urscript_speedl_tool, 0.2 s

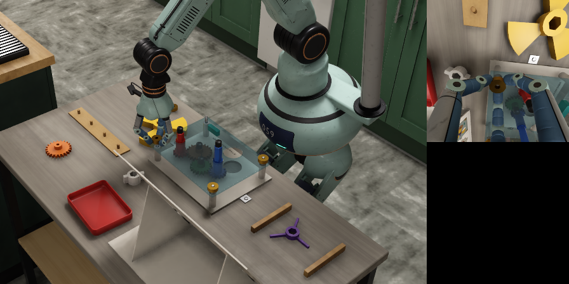R -130 1043 1314, 1 100 0, 96 -1 29, 22, tips 0 -19 146, 16 10 145, -16 9 146. Base. Camera 1115, 1 63 78, 100 -2 0

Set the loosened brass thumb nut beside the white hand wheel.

speedl(in_tool([0.000, 0.000, -0.012, 0.00, 0.00, -0.03]), a=5)
rq_move(243)
set_thumb([0.000, -0.013, 0.007])
set_index([0.020, 0.003, 0.012])
set_middle([-0.021, 0.004, 0.007])
set_base([0.000, 0.000, 0.00])
